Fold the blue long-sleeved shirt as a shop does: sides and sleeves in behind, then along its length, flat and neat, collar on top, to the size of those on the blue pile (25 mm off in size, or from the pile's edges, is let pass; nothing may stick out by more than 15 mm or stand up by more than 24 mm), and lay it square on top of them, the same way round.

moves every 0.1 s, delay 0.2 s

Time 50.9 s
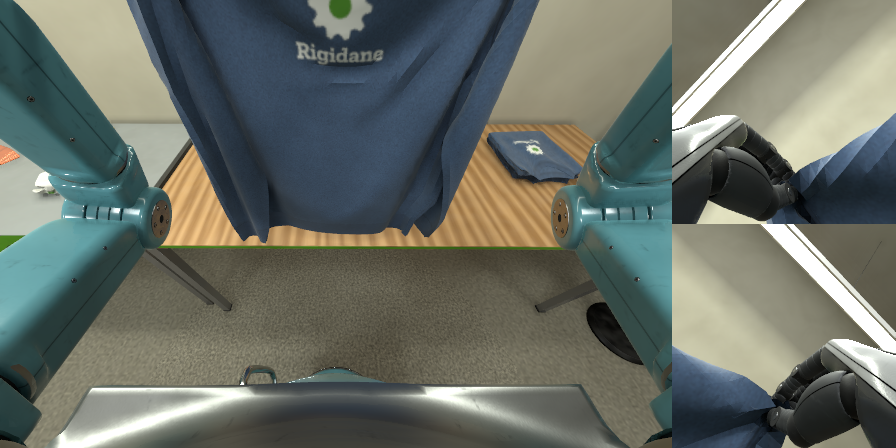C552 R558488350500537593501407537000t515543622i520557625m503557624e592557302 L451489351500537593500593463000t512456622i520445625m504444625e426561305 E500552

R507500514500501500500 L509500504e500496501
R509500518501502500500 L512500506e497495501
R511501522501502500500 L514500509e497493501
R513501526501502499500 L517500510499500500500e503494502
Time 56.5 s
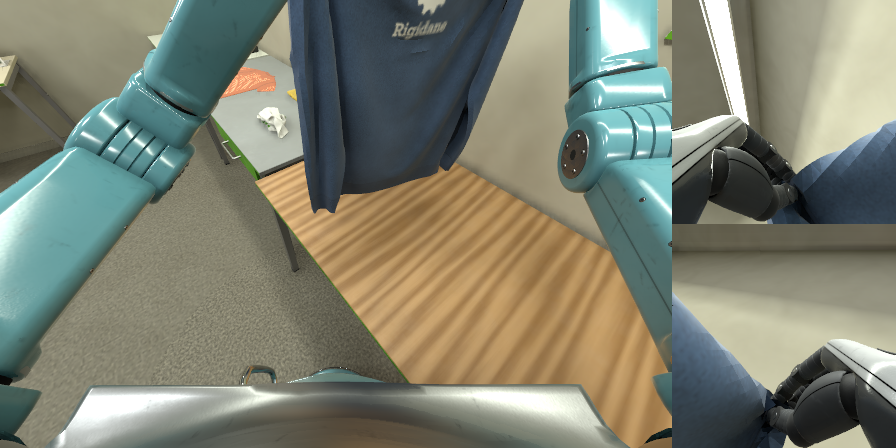C552 R595491422518531593506405531000t516543622i520557625m503556624e583536308 L497490378497541591501591459000t512456622i520445625m504444626e443539311 E500552

B515479539
B512483531
B509488523
B505492514
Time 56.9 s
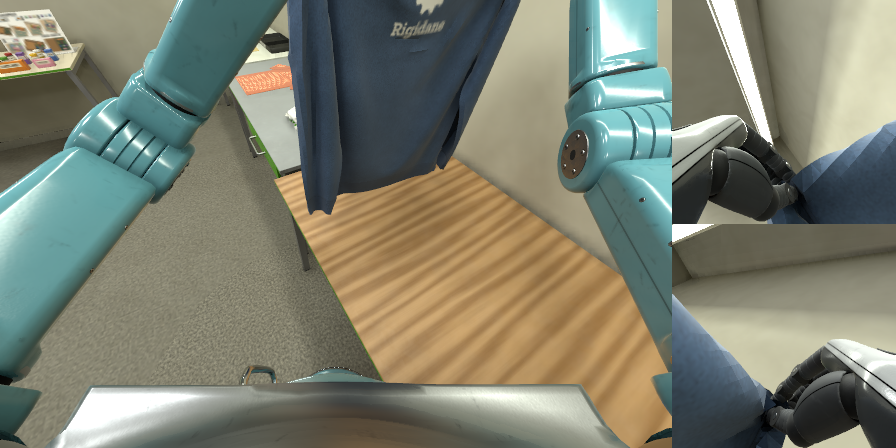C552 R595491422518531593506405531000t516543622i520557625m503556624e583536306 L497490378497541591501591459000t512456622i520445625m504443626e443539311 E500552

hold
hold
hold
hold
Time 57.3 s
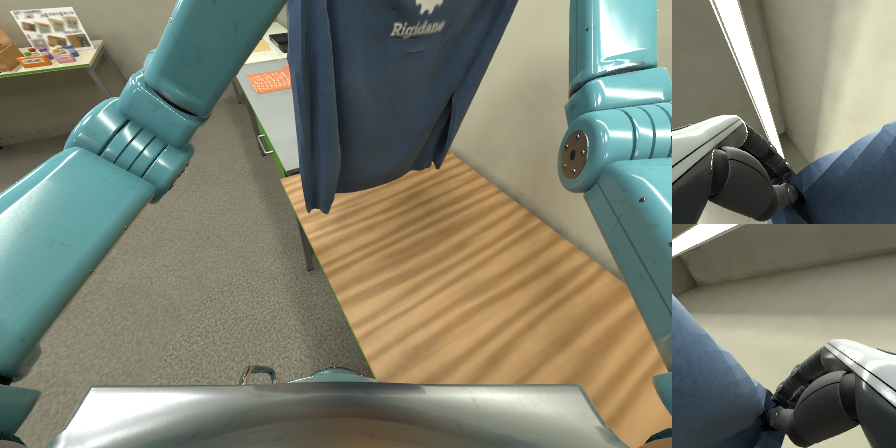C552 R595491422518531593506405531000t516543622i520557625m503556624e583536308 L497490378497541591501591459000t512456622i520445625m504443626e443539311 E500552

hold
hold
hold
hold
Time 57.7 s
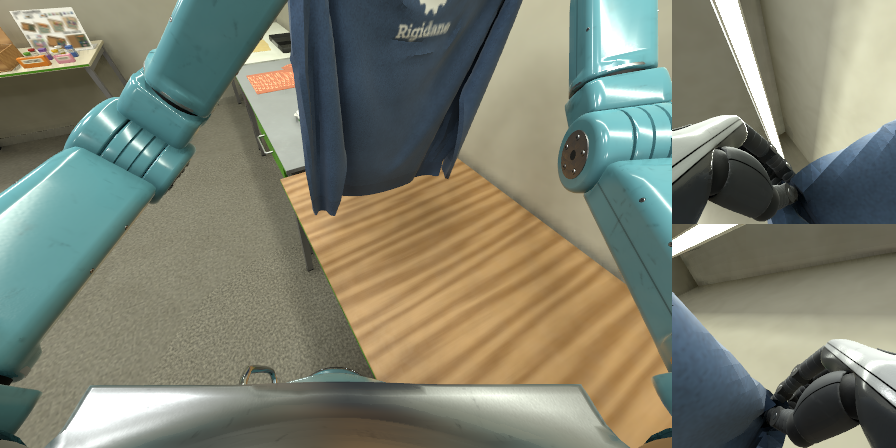C552 R595491422518531593506405531000t516543622i520557625m503556624e583536308 L497490378497541591501591459000t512456622i520445625m504443626e443539311 E500552

hold
R500500500 L500500500
hold
E499500
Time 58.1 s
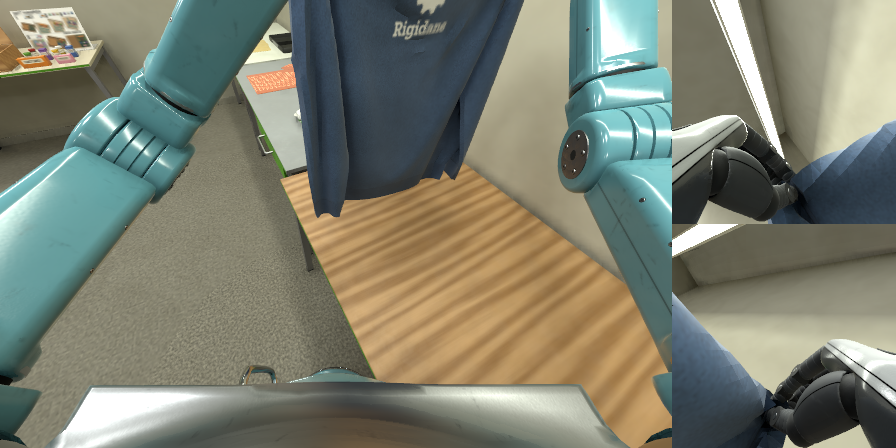C552 R595491422518531593506405531000t516543622i520557625m503556624e583536308 L497490378497541591501591459000t512456622i520445625m504443626e443539311 E500552

E483500
E460500
E442500
E444500
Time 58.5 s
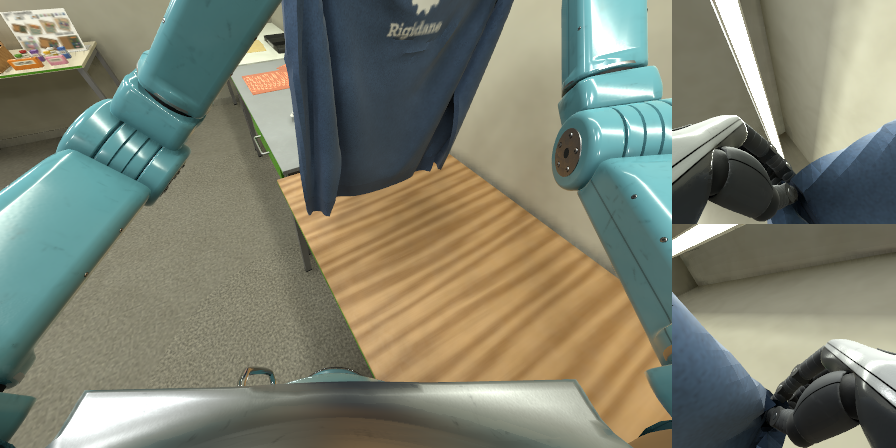C552 R588491425515531594505405531000t516543622i520557625m503556624e580536311 L492490377494541591503591459000t512456622i520445625m504443626e440539309 E498552

hold
hold
hold
hold
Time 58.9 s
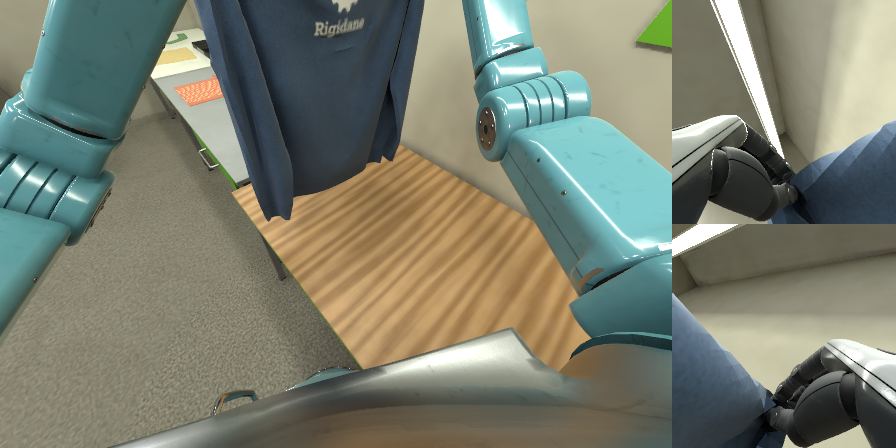C552 R546491439494531595498405531000t516543622i520557625m503556624e562536326 L462490372475541588511591461000t512456622i520445625m504443626e426539294 E486552

hold
hold
hold
hold
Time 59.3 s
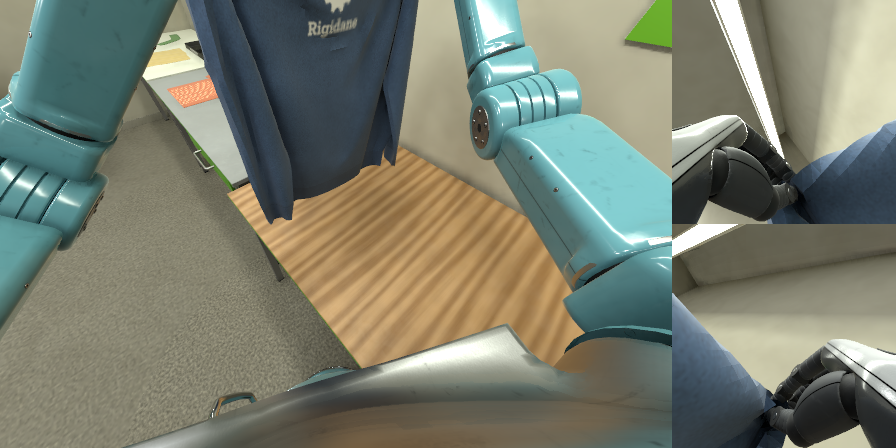C552 R544491440493531595498405531000t516543622i520557625m503556624e561536326 L461490372474541587512591461000t512456622i520445625m504443626e425539293 E485552

hold
hold
hold
hold
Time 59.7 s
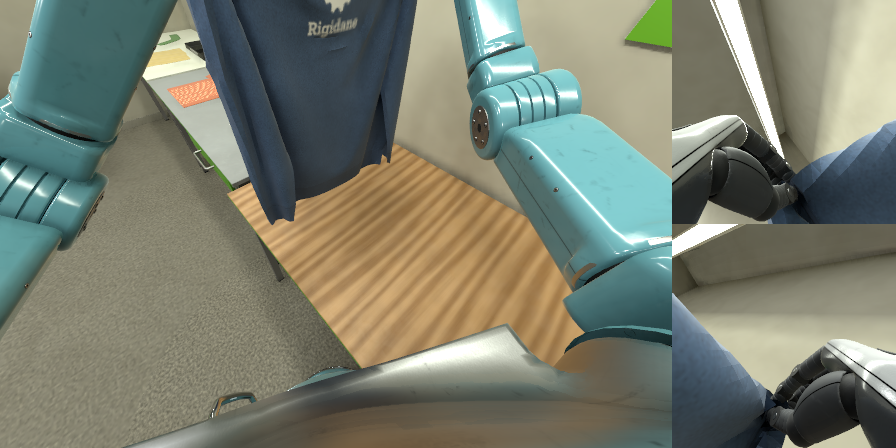C552 R544491440493531595498405531000t516543622i520557625m503556624e561536326 L461490372474541587512591461000t512456622i520445625m504443626e425539293 E485552

hold
hold
hold
hold
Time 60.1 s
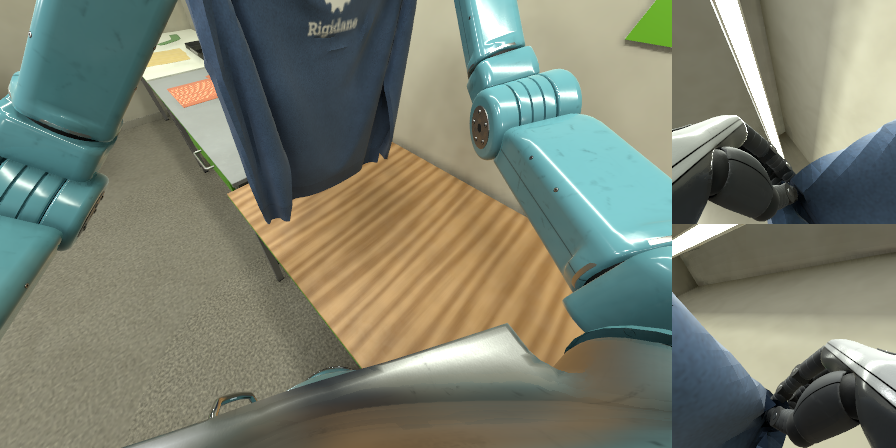C552 R544491440493531595498405531000t516543622i520557625m503556624e561536326 L461490372474541587512591461000t512456622i520445625m504443626e425539293 E485552

hold
hold
hold
hold
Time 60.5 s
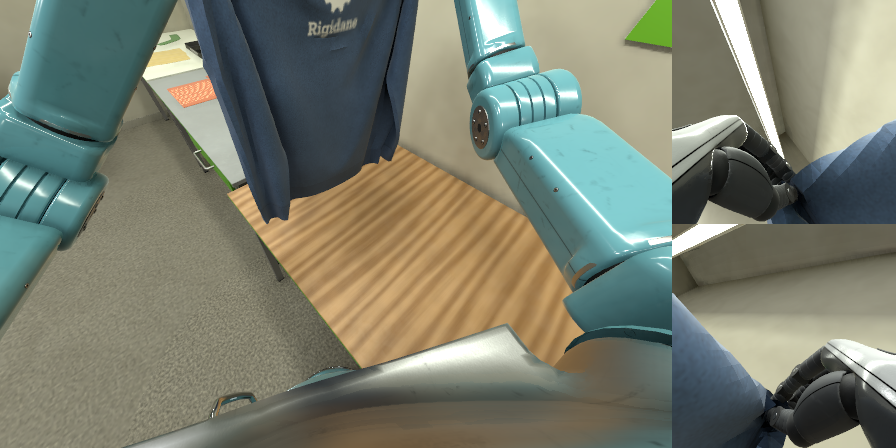C552 R544491440493531595498405531000t516543622i520557625m503556624e561536326 L461490372474541587512591461000t512456622i520445625m504443626e425539293 E485552

hold
hold
hold
hold
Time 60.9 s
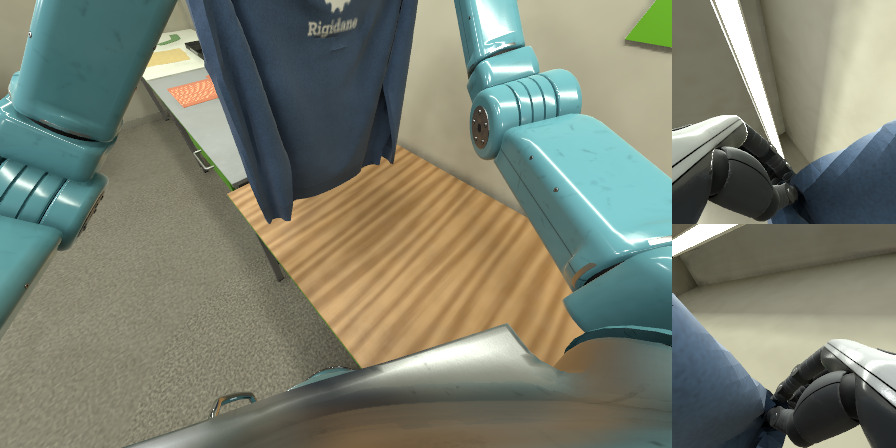C552 R544491440493531595498405531000t516543622i520557625m503556624e561536326 L461490372474541587512591461000t512456622i520445625m504443626e425539293 E485552

hold
hold
hold
hold
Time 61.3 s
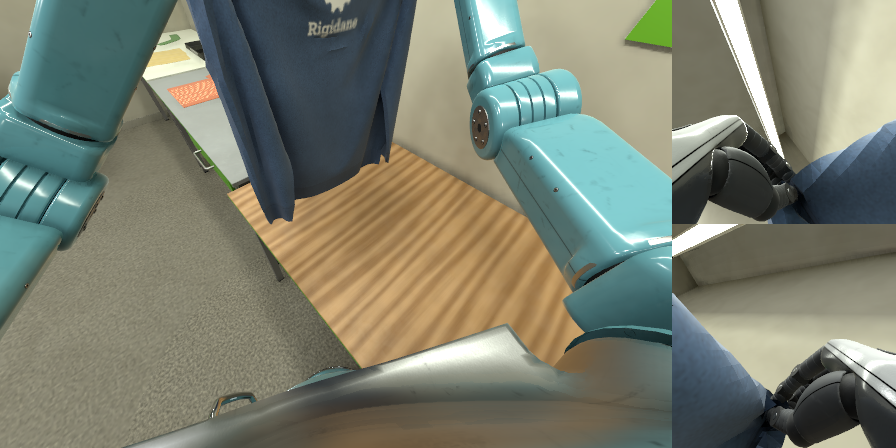C552 R544491440493531595498405531000t516543622i520557625m503556624e561536326 L461490372474541587512591461000t512456622i520445625m504443626e425539293 E485552

hold
hold
hold
hold
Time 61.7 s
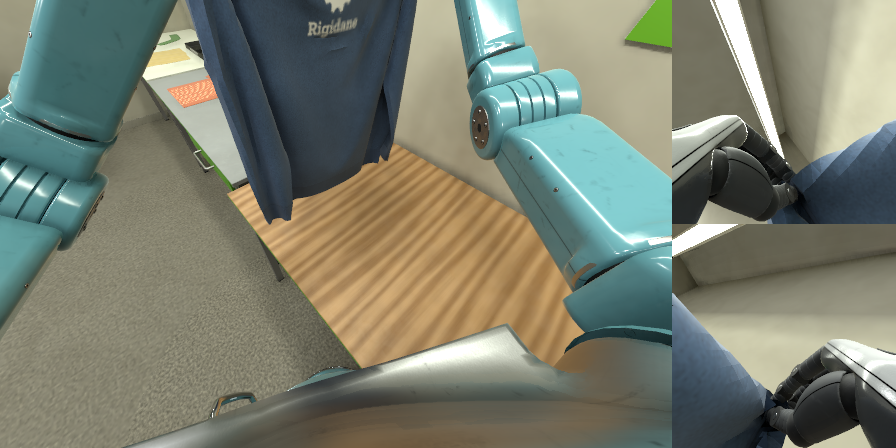C552 R544491440493531595498405531000t516543622i520557625m503556624e561536326 L461490372474541587512591461000t512456622i520445625m504443626e425539293 E485552

hold
hold
hold
hold
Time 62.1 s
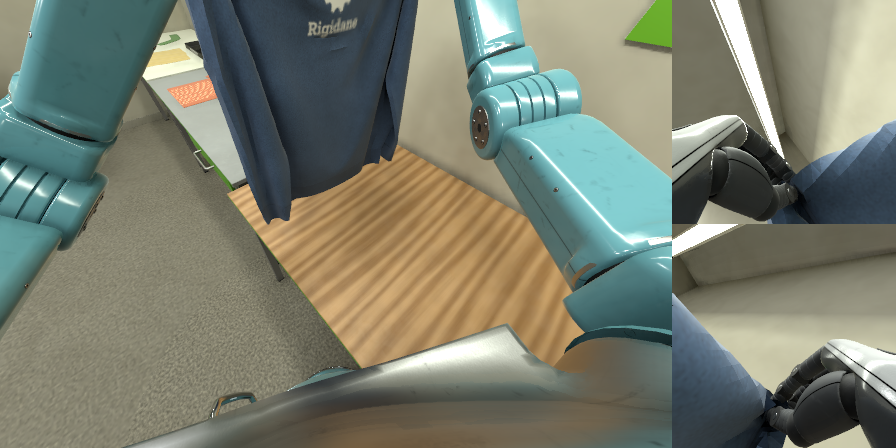C552 R544491440493531595498405531000t516543622i520557625m503556624e561536326 L461490372474541587512591461000t512456622i520445625m504443626e425539293 E485552

hold
hold
hold
hold
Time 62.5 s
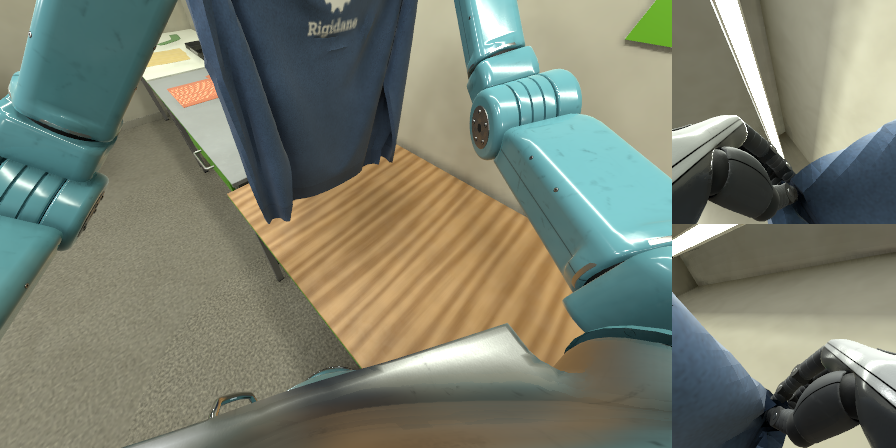C552 R544491440493531595498405531000t516543622i520557625m503556624e561536326 L461490372474541587512591461000t512456622i520445625m504443626e425539293 E485552

hold
hold
hold
hold
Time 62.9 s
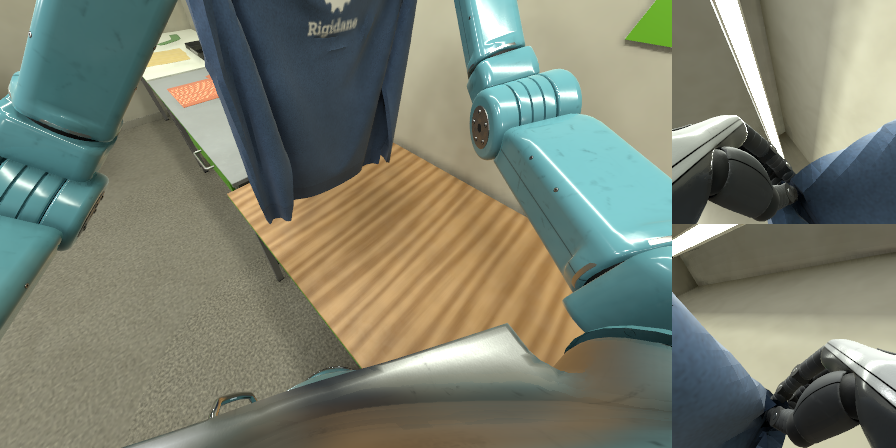C552 R544491440493531595498405531000t516543622i520557625m503556624e561536326 L461490372474541587512591461000t512456622i520445625m504443626e425539293 E485552

hold
hold
R500504499499500500500 L500504499499500499500
R500509499497500500500 L501509498498500499500
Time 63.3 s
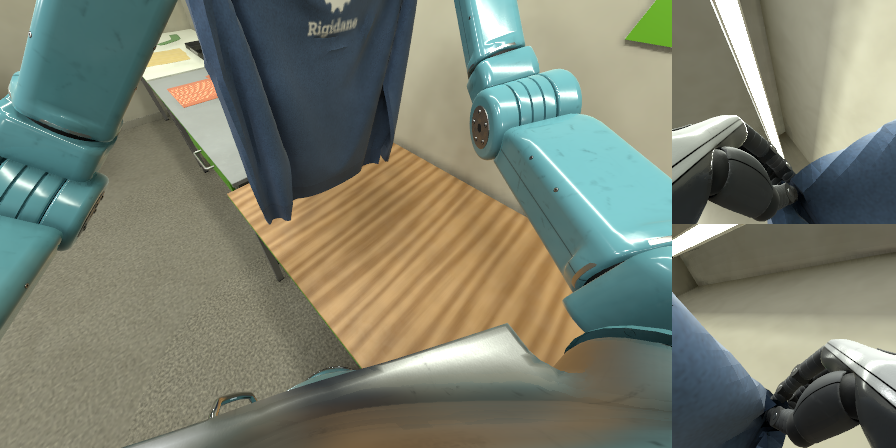C552 R544491440493531595498405531000t516543622i520557625m503556624e561536326 L461490372474541587512591461000t512456622i520445625m504443626e425539293 E485552

R501516498495500499500 L502515496497499499500
R502519497494500499500 L503520495496499499500
R503523496494500499500 L505523493495500499500
R503523495494499500500 L506524491495500499500
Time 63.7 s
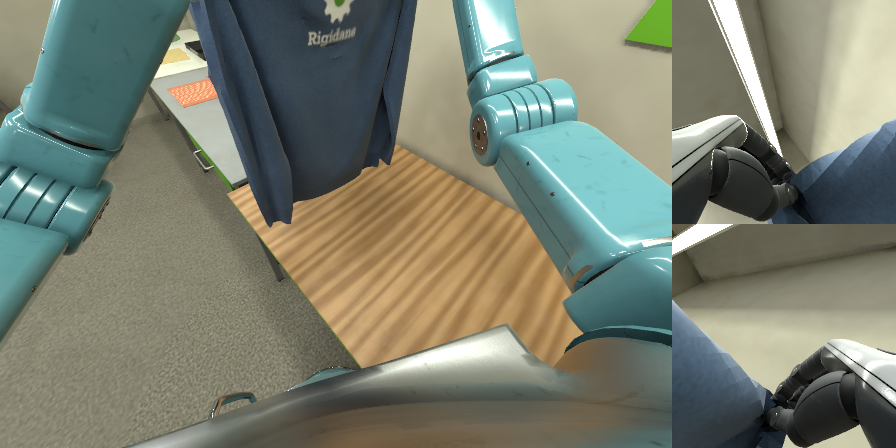C552 R544496439494536593497407536000t516543622i520557625m503556624e563539326 L461495371474544586513590458000t512456622i520445625m504443626e426541293 E485552

R504524493494499500500 L506524490495501499500
R506523491494499499500 L507523489496501499500
R508523490494499499500 L508523488496501499500e499510498
R509523489494499499500 L509523487495501499500
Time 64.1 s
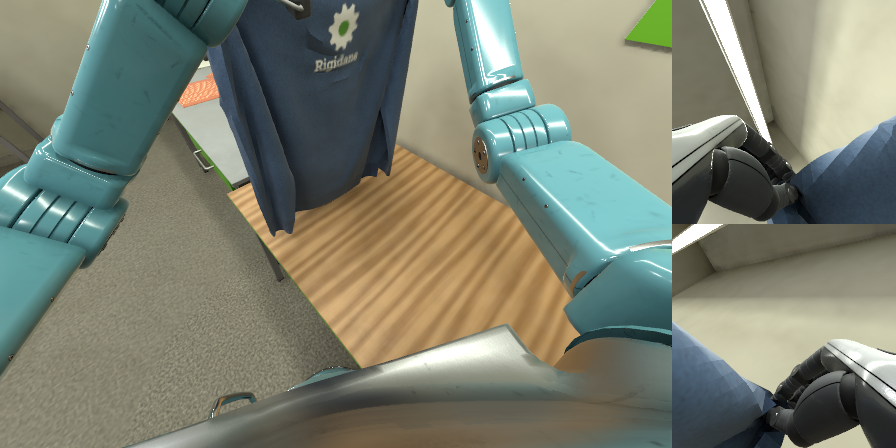C552 R546506436493544589496410544000t516543622i520557625m503556624e566546326 L464506367476550583514586452000t512456622i520445625m504443626e426547293 E485552

R510523488494499500500 L510523486495501499500
R511522486494499500500 L512522485495501499500
R512521485494499499500 L513521484495501499500
R513520484494498499500 L513521483495501499500
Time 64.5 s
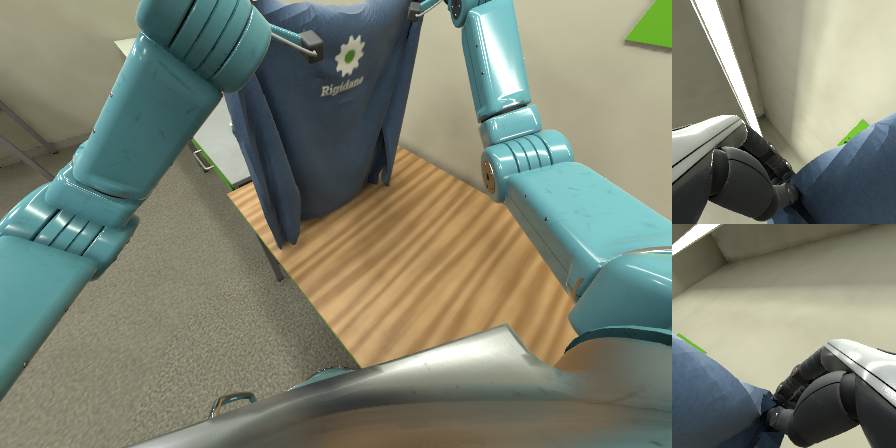C552 R550517431492553585495415552000t516543622i520557625m503556624e575556322 L469517360478557580515582445000t512456622i520445625m504443626e426554292 E485552

R514520483494498499500 L513520482496501499500
R516519481494499500500 L515519481496502499500
R517518480494499500500 L516518480495502499500e509506500
R518517478494499499500 L517518479495501499500i500521490e510505500
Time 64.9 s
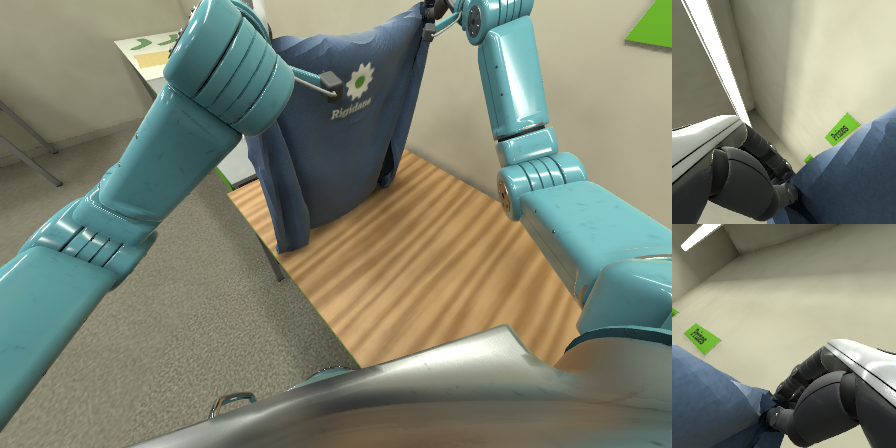C552 R555525424491559580493419558000t516543622i520557625m503556624e581561319 L474525354480561577515579441000t512456622i520445625m504443626e428558291 E485552

R520516477494499499500 L518517478495501499500e511502501
R521514477494499499500 L519515477495501498500e509497502
R520513478494499500500 L517513478496501499500e512500502
R517511479495499500500 L516511480496501499500e516505500
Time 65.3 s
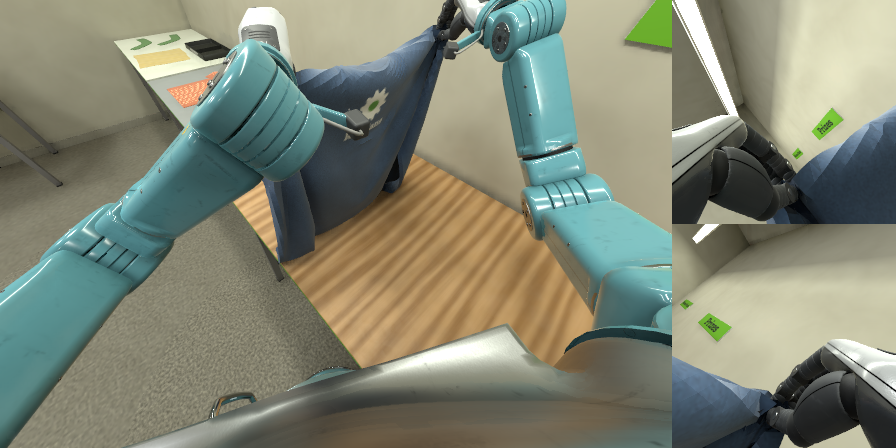C552 R564534413491566574491425565000t516543622i520557625m503556624e594567311 L482533344484567572515574435000t512456622i521445625m504443626e433560291 E485552

R514508484496499500500 L513509485e520512498
R510504489497500499500 L509505489498500500500e520515496
R506503494 L504503494498500500500e513511496
Le505504498
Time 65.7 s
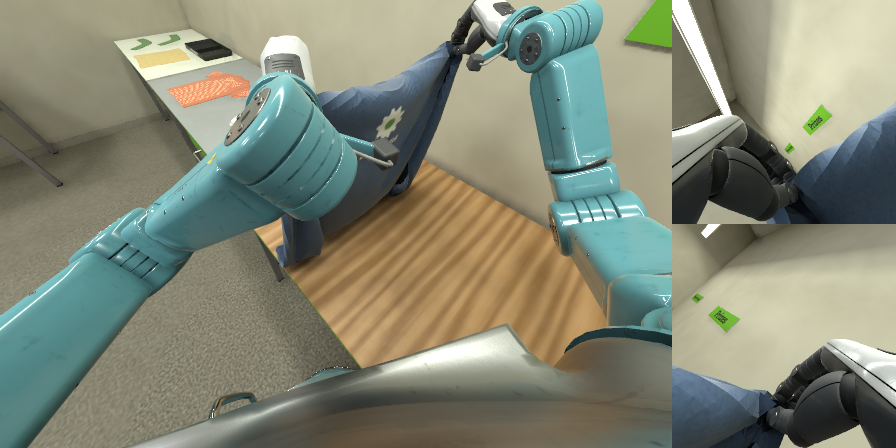C552 R570537406490570571490429570000t516543622i520557625m503556624e601568306 L488537337485570570515571432000t512456622i521445625m504443626e440564290 E485552

hold
hold
hold
hold
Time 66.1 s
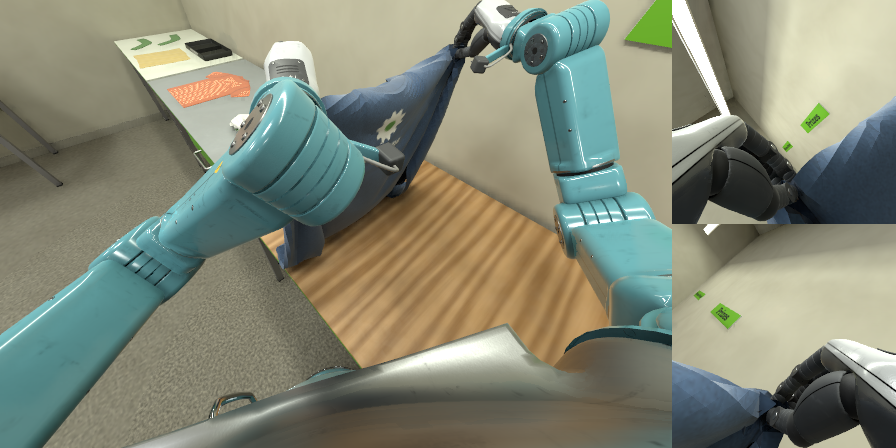C552 R571538406491571570490429570000t516543622i520557625m503556624e602568305 L488538336485571569515571431000t512456622i521445625m504443626e441566290 E485552

hold
hold
hold
hold
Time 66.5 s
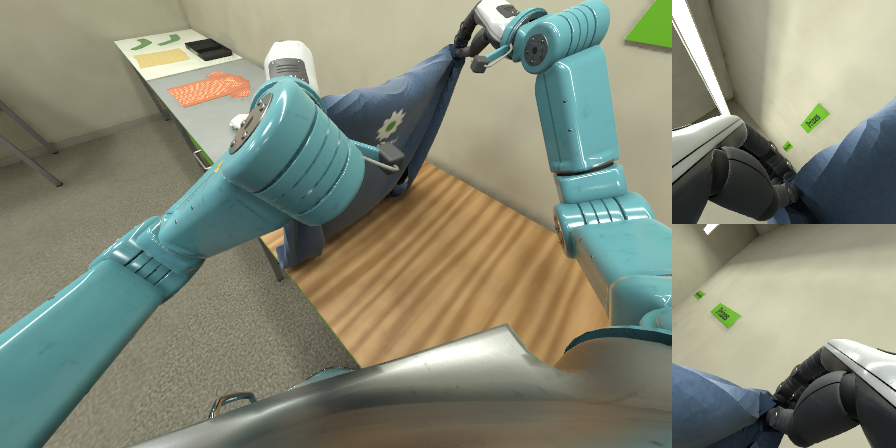C552 R571538406491571570490429570000t516543622i520557625m503556624e602568305 L488538336485571569515571431000t512456622i521445625m504443626e441566290 E485552

hold
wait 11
R499499500 L500500500
R499499501 L499500501 B499499500
R498500502 L498500502 B497499500
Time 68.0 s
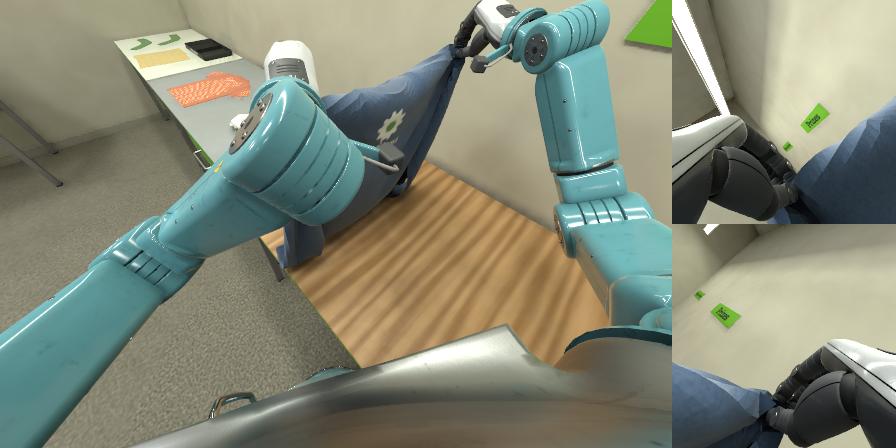C552 R570538406491571570490429570000t516543622i520557625m503556624e602568305 L488538336485571569515571431000t512456622i521445625m504443626e441566290 E485552

R498500503 L497499502 B496498500
R496499503 L496499503 B495498500
R495499504 L496500505 B494497500
R495500506 L495500506 B494497500
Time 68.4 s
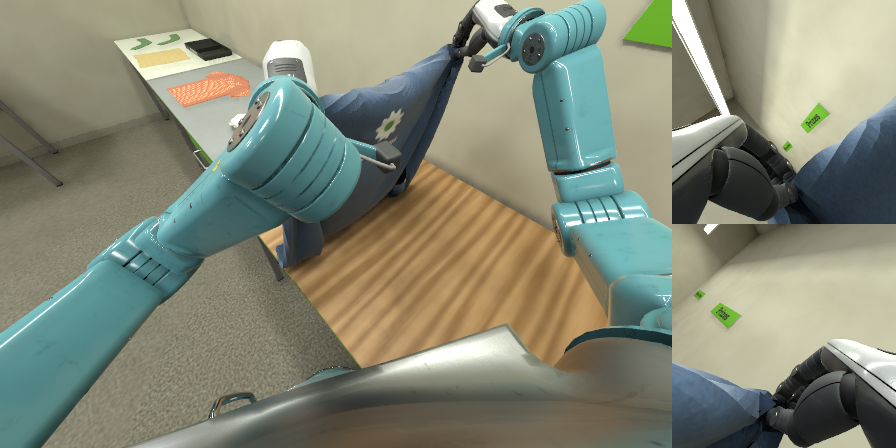C552 R570538407491571570490429570000t516543622i520557625m503556624e601568306 L487538337485571569515571431000t512456622i521445625m504443626e441566290 E485552

R495500507 L494499506 B493496500
R494500507 L493500507 B491496500
R493500508 L493500508 B490495500
R492499508 L492499508 B490495500
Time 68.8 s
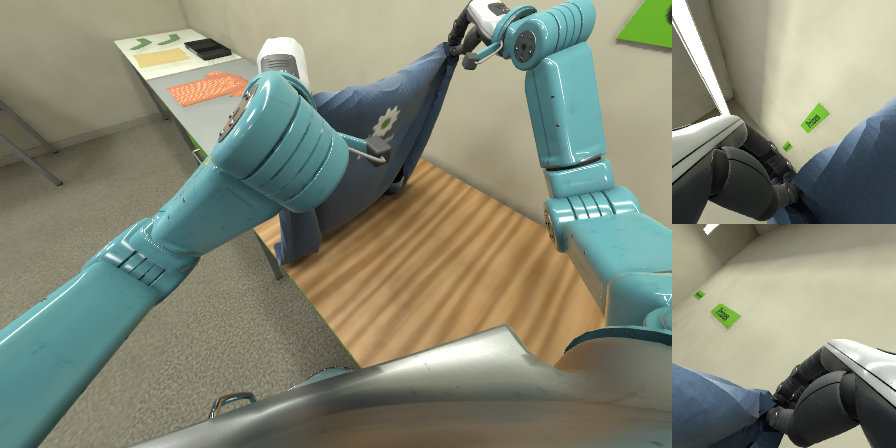C552 R568538409491571570490429570000t516543622i520557625m503556624e599567308 L485538340485571569515571431000t512456622i521445625m504443626e439566289 E485552

R491499509 L491500509 B489495500
R490500511 L490500511 B488494500
R490499511 L490499510 B487493500
R491499511 L491499510 B487493500
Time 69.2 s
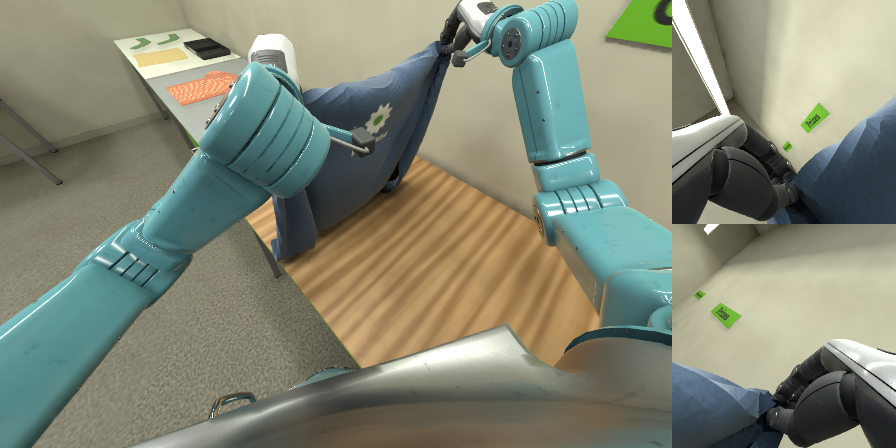C552 R564538413491571570490429570000t516543622i520557625m503556624e595566311 L482538343485571569515571431000t512456622i521445625m504443626e436567289 E485552

R490500511 L490500512 B487494500
R489500512 L488500513 B486494500
R488500512 L488500512 B485493500
R489499512 L489499511e489498499 B485492500
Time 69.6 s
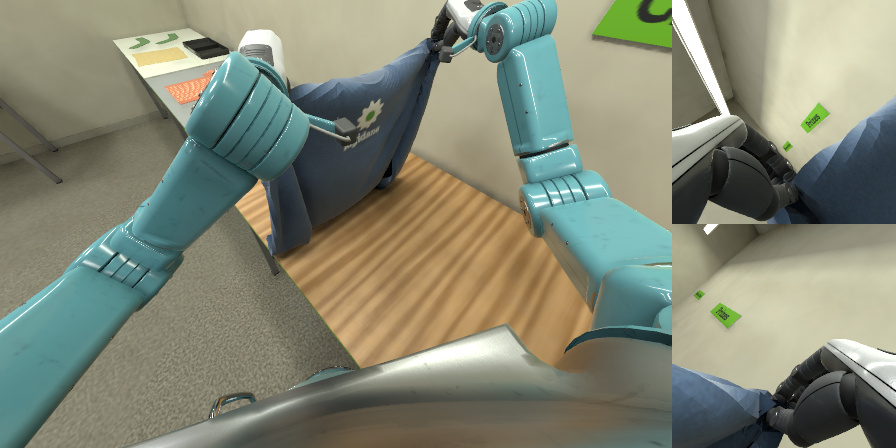C552 R559538418491571570490429570000t516543622i520557625m503556624e589564314 L477538349485571569515571431000t512456622i521445625m504443626e432568287 E485552

R490499512 L490499512 B485492500
R488500513 L488499513 B485493499
R488500513 L488500513 B485493500
R488499512 L488500512 B485493500
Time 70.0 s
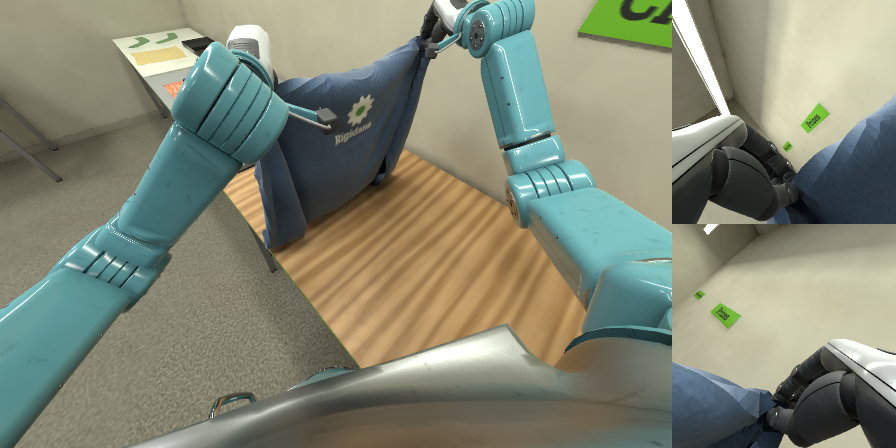C552 R555538423491571570490429570000t516543622i520557625m503556624e584563318 L473538354485571569515571431000t512456622i521445625m504443626e428567288 E485552

R489499512 L489500512 B486493500
R489500513 L489500512 B486493500
R489499513 L489500513 B486493500
R489499511 L489499512 B486493500
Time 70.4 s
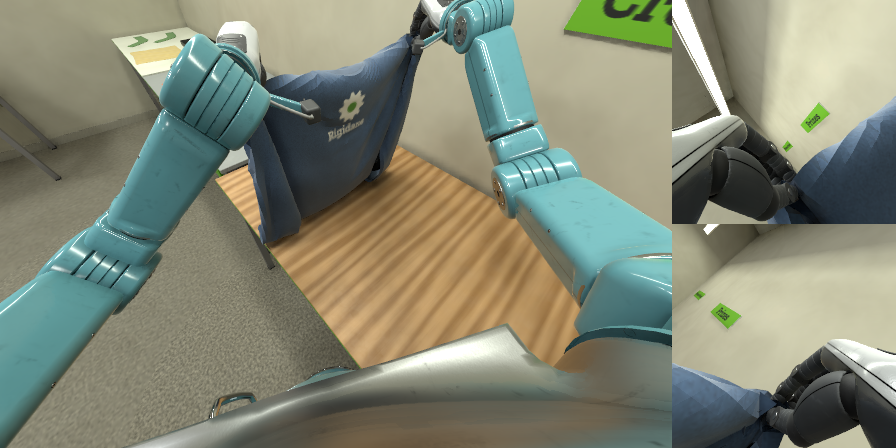C552 R550538429491571570490429570000t516543622i520557625m503556624e578560321 L468538359485571569515571431000t512456622i521445625m504443626e426567287 E485552

R490499510 L490499511 B487493500
R491500511 L490499510 B487493500
R491500511 L490500510 B488494500
R491499510 L491499509 B489495500
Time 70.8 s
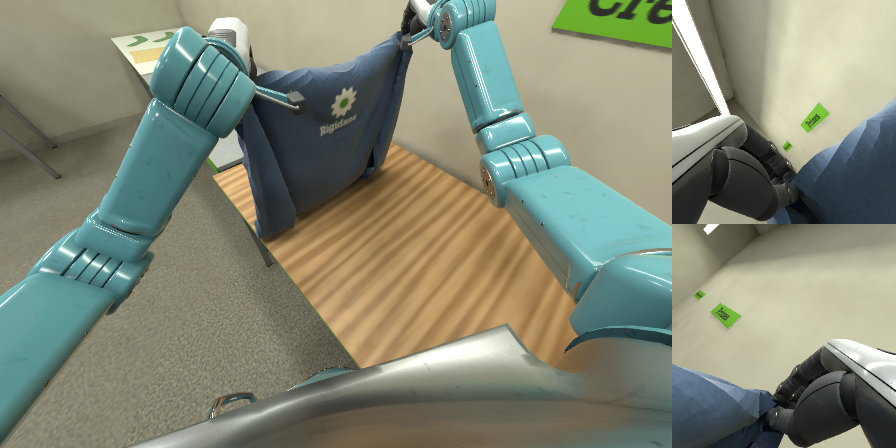C552 R546537434491571570490429570000t516543622i520557625m503556624e573556323 L463538364485571569515571431000t512456622i521445625m504443626e424567287 E485552

R491499509 L491500509e494496500 B489495500
R492500508 L492500509 B490495500
R494500507 L494499507 B491495500
R495500507 L494499506 B492496500
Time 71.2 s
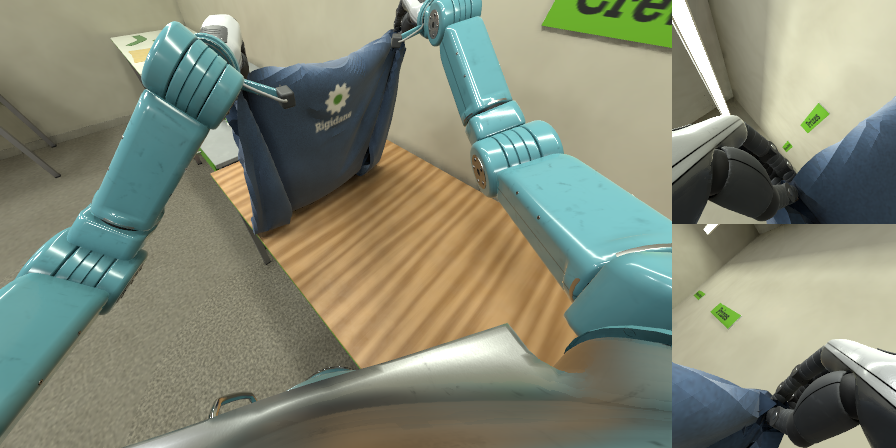C552 R541538438491571570490429570000t516543622i520557625m503556624e567550325 L459538369485571569515571431000t512456622i521445625m504443626e421565286 E485552

R494499506 L494500506 B493497500
R495499504 L495500505 B494497500
R496499504 L496499504 B495498500
R498500503 L498499503 B496498500
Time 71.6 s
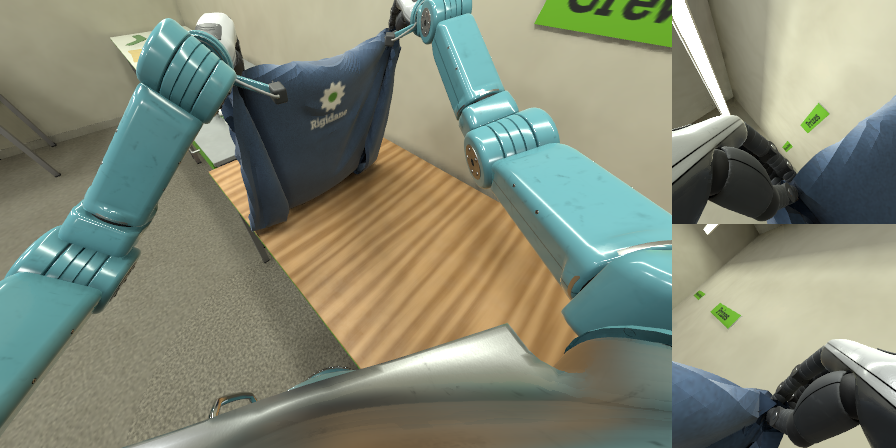C552 R539538441491571570490429570000t516543622i520557625m503556624e564548326 L457538372485571569515571431000t512456622i521445625m504443626e420565286 E485552

R498500502 L498500502
L498500501 B499499500
R499500501
hold
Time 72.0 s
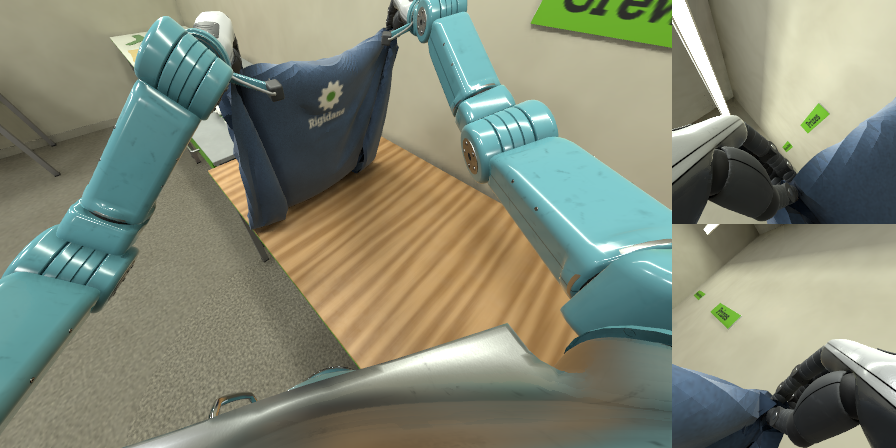C552 R538537442491571570490429570000t516543622i520557625m503556624e562546326 L456537373485571569515571431000t512456622i521445625m504443626e420565286 E485552

hold
hold
R500500500 L500500500
hold
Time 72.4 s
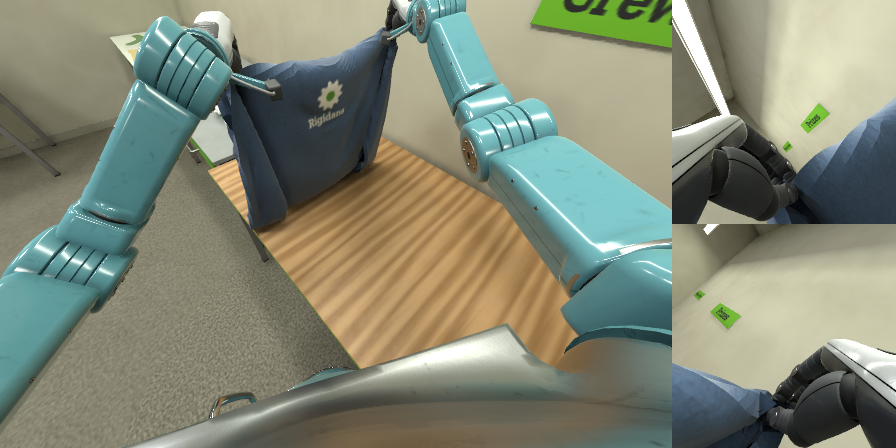C552 R538538442491571570490429570000t516543622i520557625m503556624e562545326 L455537373485571569515571431000t512456622i521445625m504443626e420565286 E485552

hold
hold
hold
R502503497 L502503497
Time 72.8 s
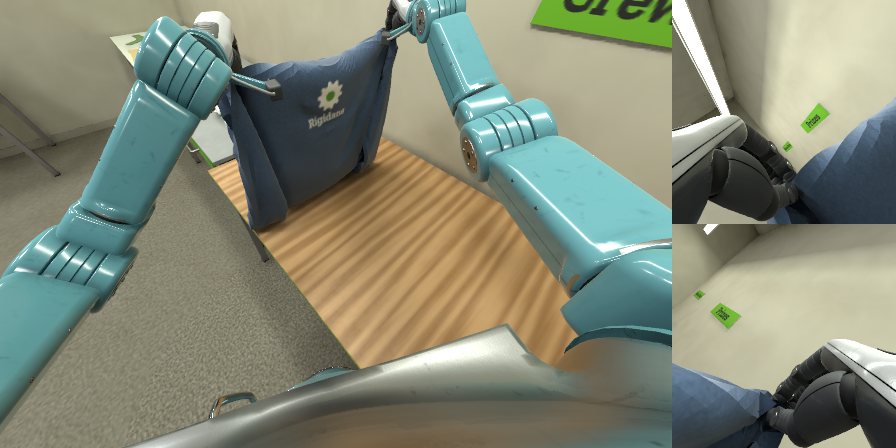C552 R538538442491571570490429570000t516543622i520557625m503556624e562545326 L455538373485571569515571431000t512456622i521445625m504443626e420565286 E485552

R505507494 L505507494499500500500
R509512491499500500500 L508511491
R511515489498499500500 L511514488498500500500
R513519486497499500500 L513520485
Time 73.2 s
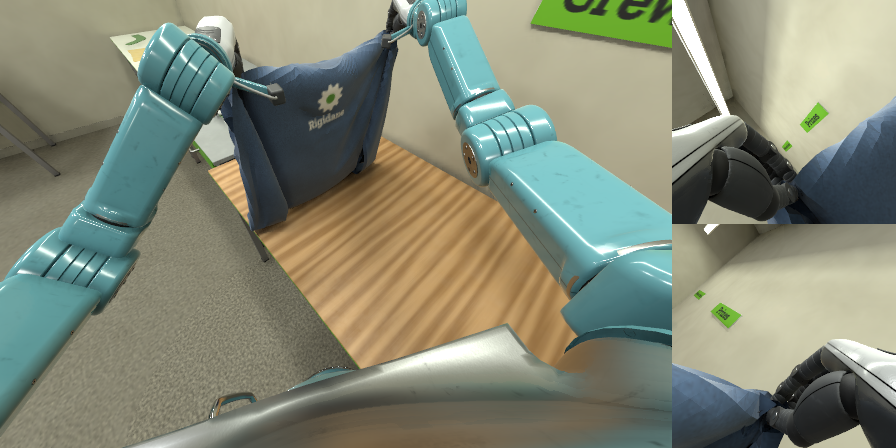C552 R539540441491571570490429570000t516543622i520557625m503556624e565550325 L457540372485571569515570430000t512456622i521445625m504443626e420567285 E485552

R514522484497500499500 L515522484498500499500
R515523483498500499500 L515523483497500499500
R516523483498499500500 L516523482497500499500
R516524483497499500500 L516523482497500500500
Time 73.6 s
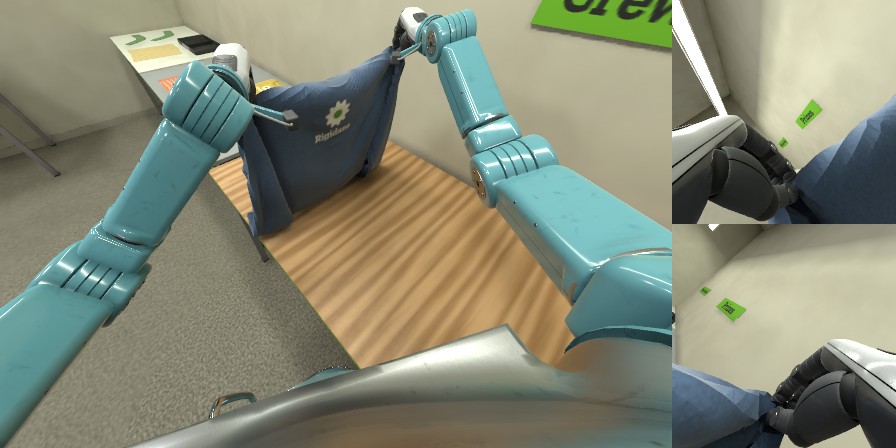C552 R544547436491573568489432572000t516543622i520557625m503556624e571558323 L461547366486573567515569429000t512456622i521445625m504443626e422571284 E485552

R516523483497500500500 L516523483497500500500e505512494
R515523483497500500500 L515523483497500499500e505511494
R515523483497499499500 L515524483497500499500
R516524483497499499500 L515524483497500500500
